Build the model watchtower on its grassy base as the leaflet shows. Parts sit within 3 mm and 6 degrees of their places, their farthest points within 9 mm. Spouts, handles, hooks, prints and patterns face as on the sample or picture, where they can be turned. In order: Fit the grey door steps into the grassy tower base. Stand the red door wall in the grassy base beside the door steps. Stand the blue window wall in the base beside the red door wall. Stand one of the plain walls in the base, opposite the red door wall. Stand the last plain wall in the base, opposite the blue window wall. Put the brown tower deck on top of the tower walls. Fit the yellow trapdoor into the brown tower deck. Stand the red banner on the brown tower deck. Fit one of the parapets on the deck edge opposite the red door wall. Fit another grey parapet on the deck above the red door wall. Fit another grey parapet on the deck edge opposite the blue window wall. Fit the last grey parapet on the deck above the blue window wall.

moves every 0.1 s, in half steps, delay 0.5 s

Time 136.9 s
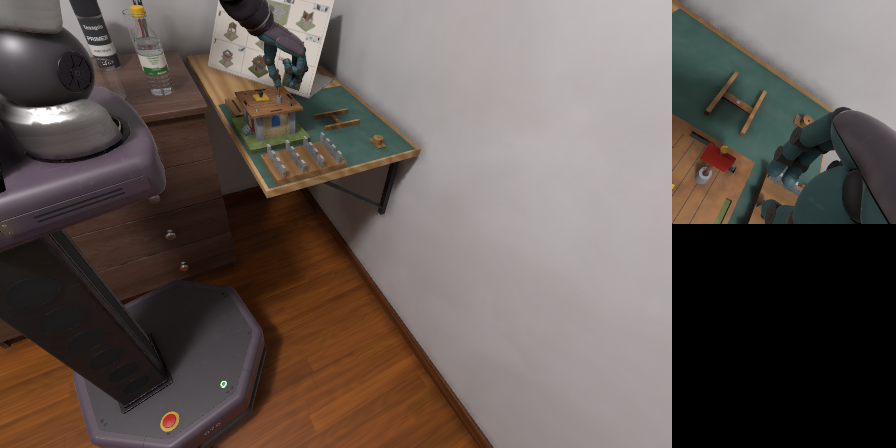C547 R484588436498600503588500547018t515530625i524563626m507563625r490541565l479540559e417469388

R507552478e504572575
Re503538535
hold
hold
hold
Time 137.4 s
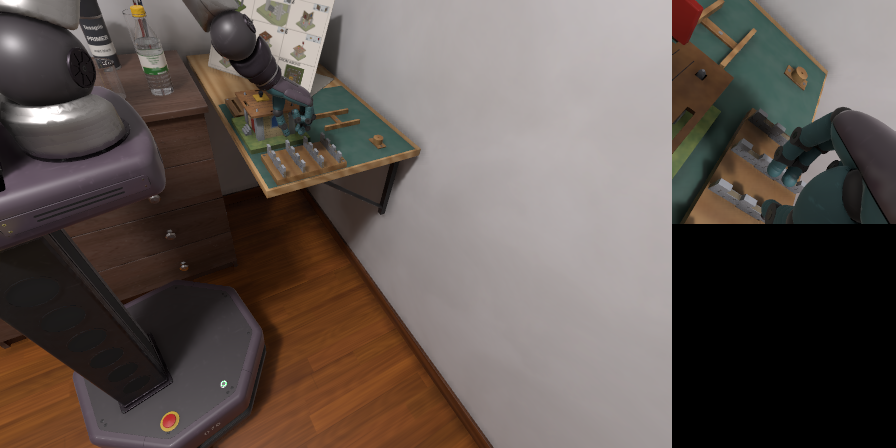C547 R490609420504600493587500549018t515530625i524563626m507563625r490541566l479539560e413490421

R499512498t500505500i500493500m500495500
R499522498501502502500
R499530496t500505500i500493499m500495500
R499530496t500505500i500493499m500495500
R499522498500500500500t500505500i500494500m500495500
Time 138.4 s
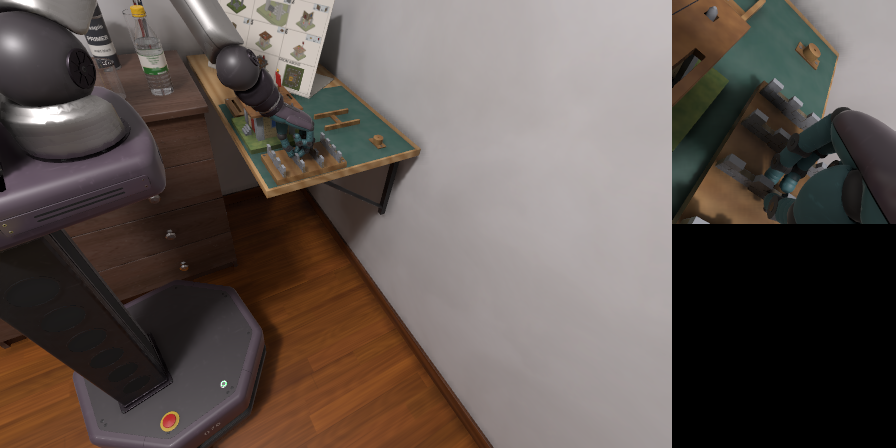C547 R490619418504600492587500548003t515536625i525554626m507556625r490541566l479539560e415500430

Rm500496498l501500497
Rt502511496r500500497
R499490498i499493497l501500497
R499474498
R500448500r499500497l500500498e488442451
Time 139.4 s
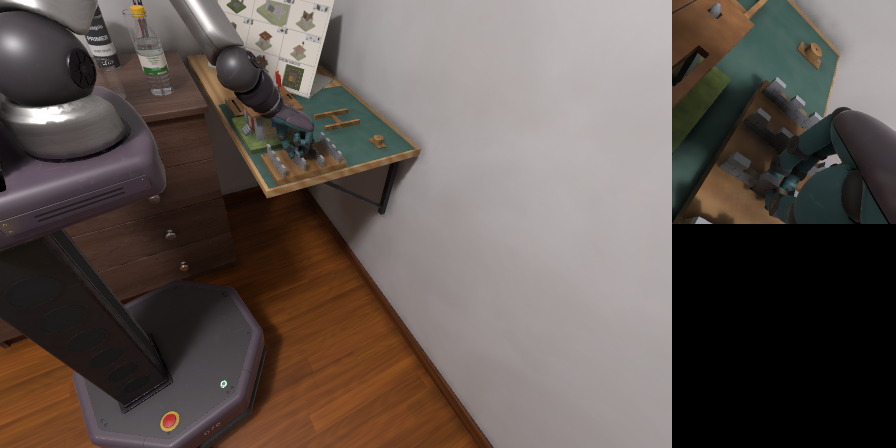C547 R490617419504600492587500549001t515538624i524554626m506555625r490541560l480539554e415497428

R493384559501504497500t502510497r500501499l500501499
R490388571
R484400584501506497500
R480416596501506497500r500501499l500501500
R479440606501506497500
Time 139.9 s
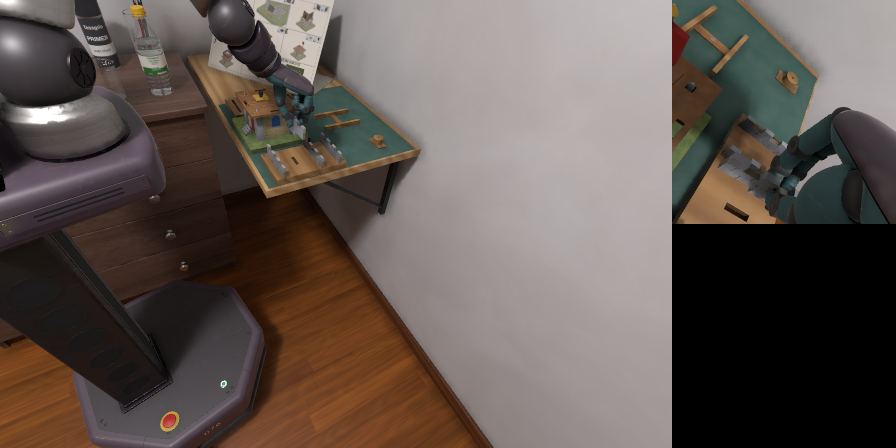C547 R489595424503600492588501548001t515538624i524554626m507555625r490541557l479540552e414473396

R477466613501506497500
R478500609501506497500
R482536597502506499500
R486570577502506499500
R490596552
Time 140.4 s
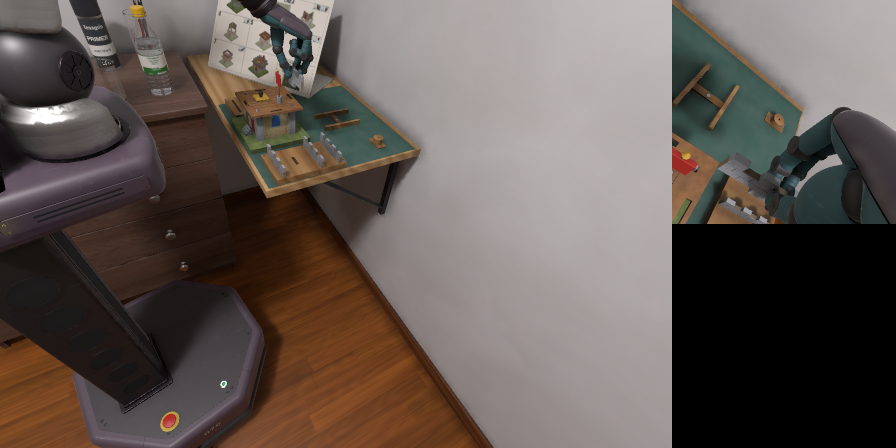C547 R486575442506600493590498544001t515538624i524554626m506555625r490543556l478542551e416467380

R495600529
R496588512m499495497
R499562503
R499534496
hold
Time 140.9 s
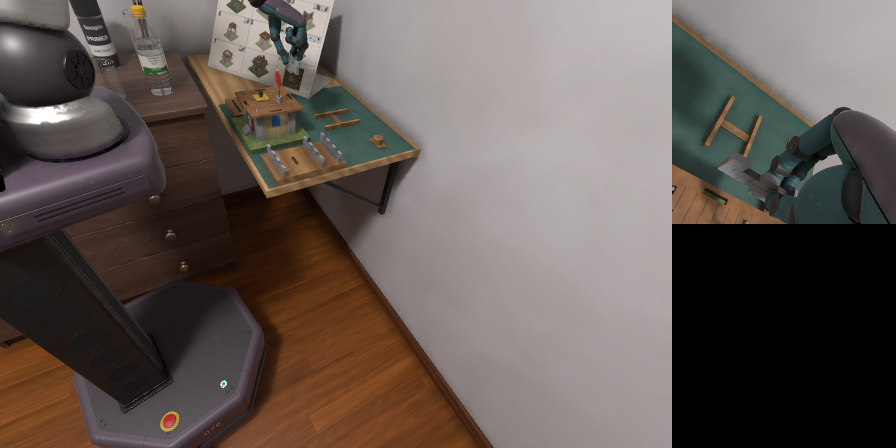C547 R483583461506600493591497541001t515538624i524554626m506555625r490543556l478542551e416473398

hold
hold
hold
hold
hold
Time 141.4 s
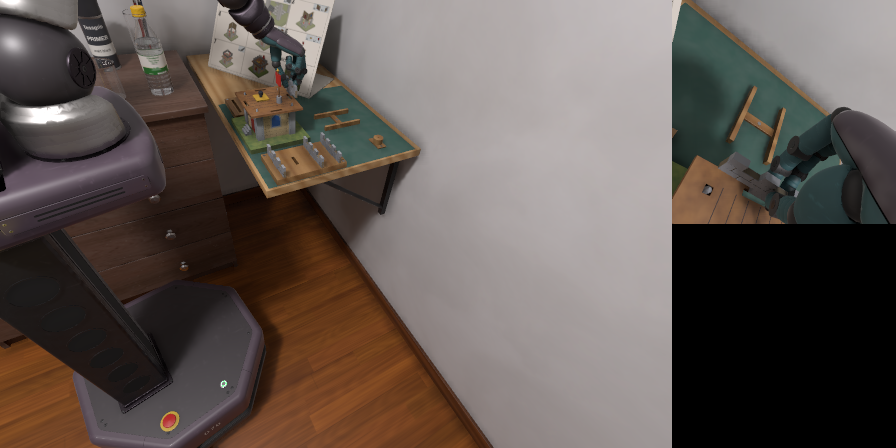C547 R482596463506600494591497540001t515537624i524554626m506555625r490543556l478542551e414480409

R501498497
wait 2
R501500497503494501500
R501502496506490504500
R501504496506490504500
R499506496
R499506498
R499508498
R501506497
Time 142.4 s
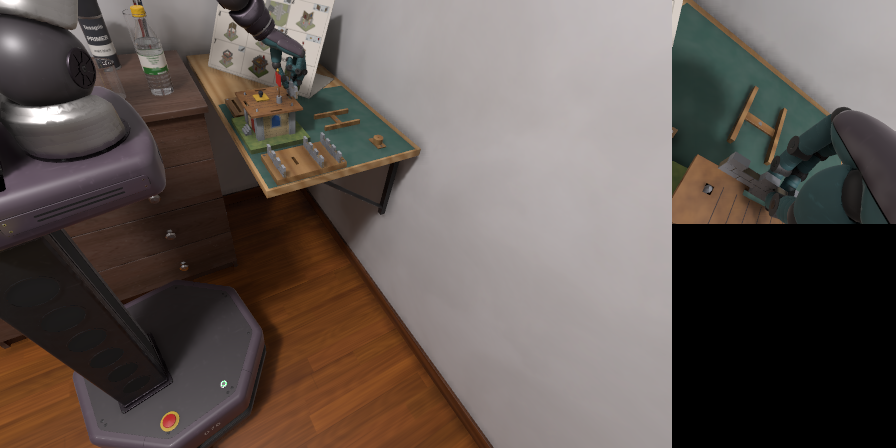C547 R483596463506600495590497542001t515537624i524554626m506555625r490543556l478542551e414480409

R501506497
hold
R499502496
hold
Rt501510497m500496498
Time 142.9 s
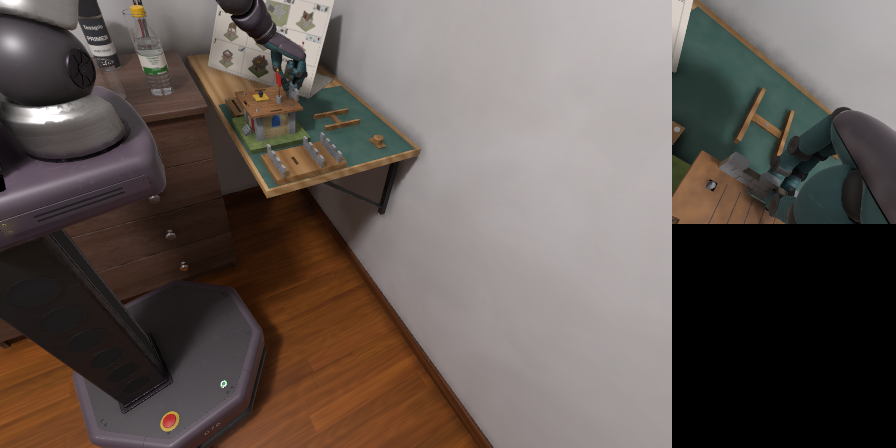C547 R483598463504600496589498545001t515537624i524554626m506555625r490543556l478542551e415480410

hold
hold
R499508498t501515495i498492497m500494497
R499512498t502517494i498491496m500493497
R499518498
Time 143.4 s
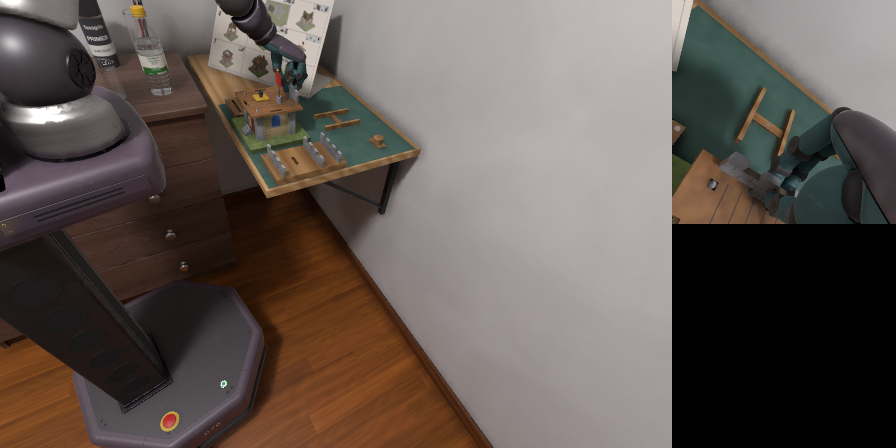C547 R483598463505600497589497545001t515537624i524554626m506554625r490543556l478542551e415480410

R501518497m499492496
R501516497i498491497
hold
R501506496498500501500
hold
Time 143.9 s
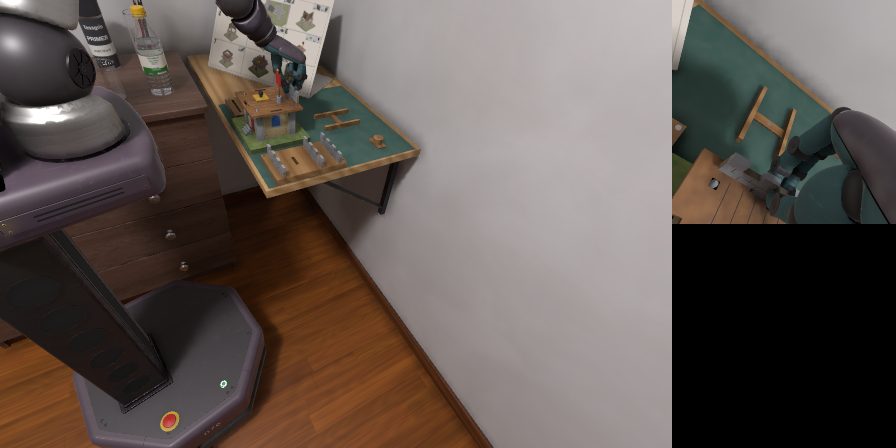C547 R483599463505600496589497545001t514538624i524553625m507555625r490543556l478542551e414481411

hold
hold
hold
R501502496t501509497i499496498m500496498
R499500496t501500500i500499500m500499500
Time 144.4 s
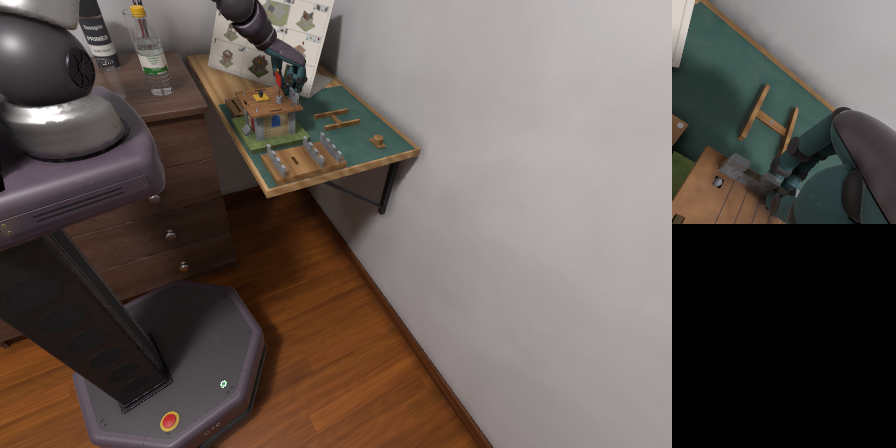C547 R483601463504600496589498545001t514538624i524553626m506554624r490543556l478542551e414482413

Rt500498500i500502500m500502500
R499494498t500496500i500504500m500504500
R496476501t500493500i501510500m500508500r500499502l500499501
R493452504i500510499m500508500r500497503l500500503
R489422506t501497500i500506500m500505501r500498506l500499503
R489404504503500501500r500499504l501498506
R493398492r500500503
R504406473503498503500r500500502l500500503
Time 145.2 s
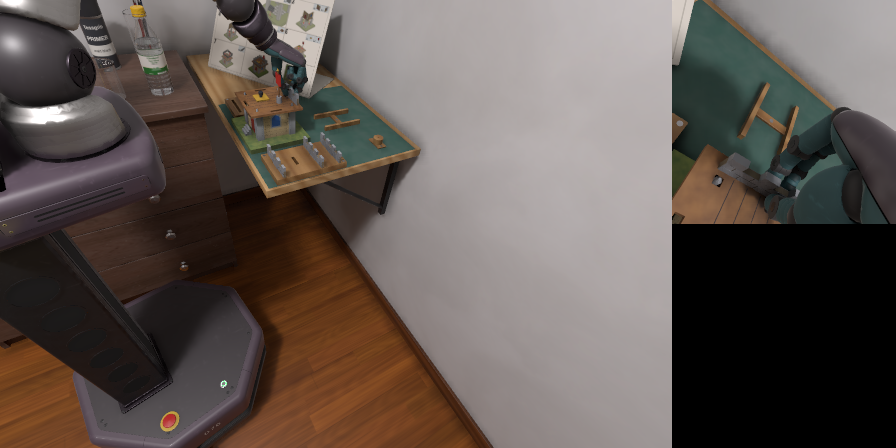C547 R483601463504600495589498545007t514535624i524556626m506557624r490543556l478542551e415481412

R519434445506498504500r500500502l500500502
R536468418508498506500r500500502
R548506399508498506500r500500502
R555534393508496506500r500500502
R555558395508496506500
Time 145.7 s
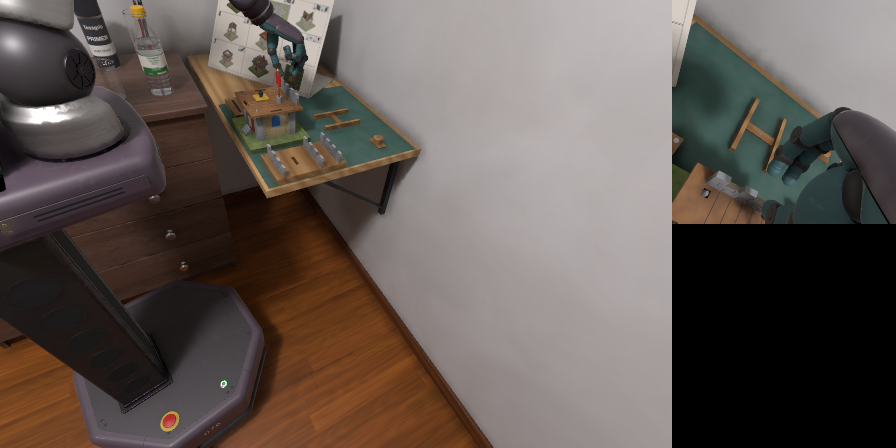C547 R481584464504600497589498545018t515530624i524564626m506564625r490540562l479539558e417472396

R554574397508496506500
R552586404508498504500
R548594410506498504500
R541604423506498504500
R534608433
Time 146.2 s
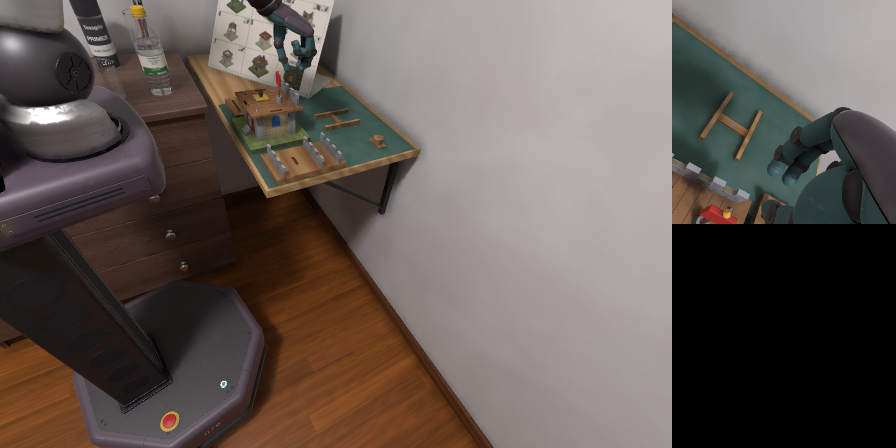C547 R489582447500600502588499547018t515530624i524564626m506564625r490540565l478539559e422469385

R524600452
R515580470502500499500
R508550485502500499500
R502524493
hold
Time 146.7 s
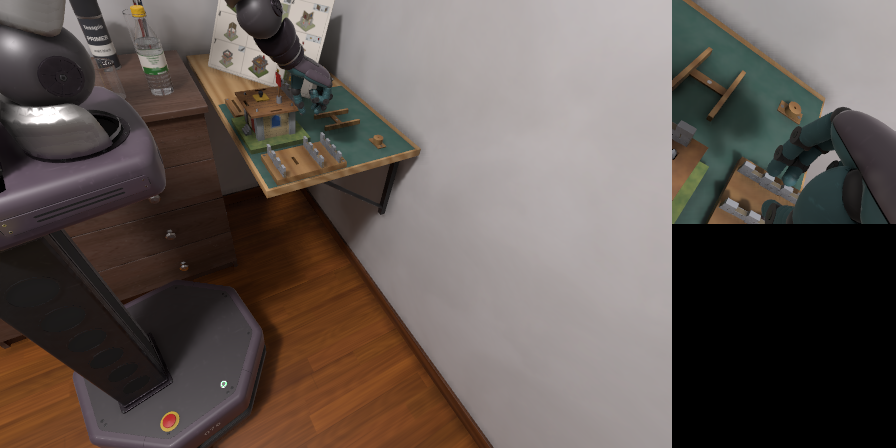C547 R499601429496600506587500549018t515530624i524564626m506564625r490540566l478539559e437476394

hold
hold
hold
hold
hold
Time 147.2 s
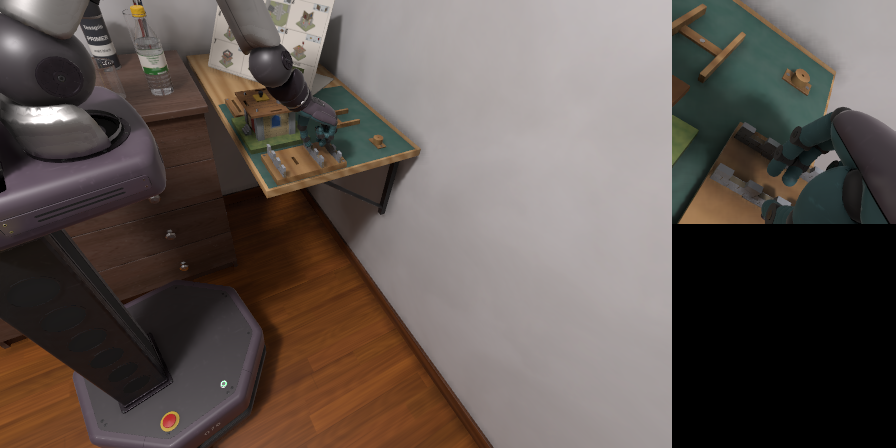C547 R502614424496600508587500549018t515530624i524564626m506564625r490540566l478539559e444483403

R498500501
Re496502508
hold
R499498498
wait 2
R499510496t500505500i500494500m500495500
R499522496
R499530498t500505500i499493500m500494500
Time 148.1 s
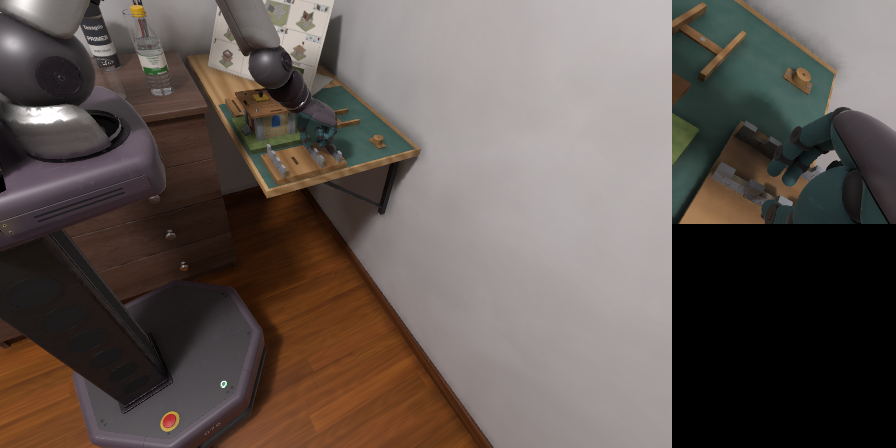C547 R501614425496600507587500549018t515530624i524564626m506564625r490540566l478539559e444483404

R499530498t500504500i499493500m500494500
R499522498t500504500i500493500m500494500
R499514498t500504500i500494499m500494500
Rt500502499i500497498m500499499
Rt501507497i499496498m500498498r500500499l501500499
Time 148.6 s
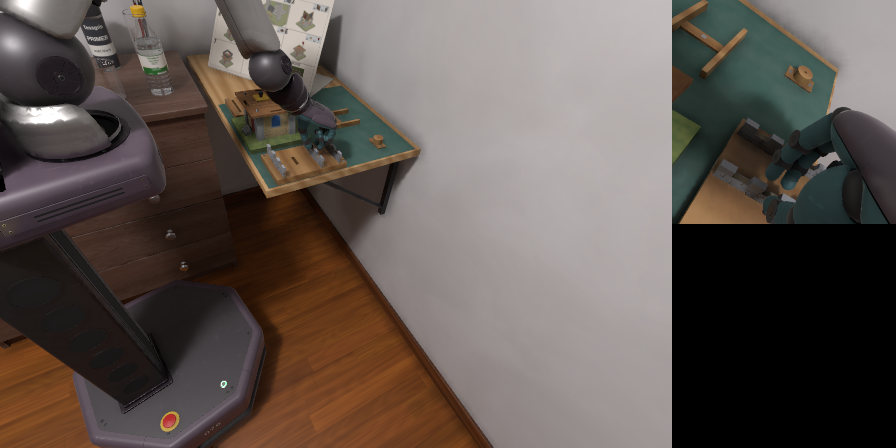C547 R501617424496600507587500549008t515535624i524558626m506559626r490540566l478539559e445485406

Rt501512496i498495498m499497497r500500497l501500497
hold
Ri498494498r500500497
Rr500500497l500500498
R499490496t502510497l501501498
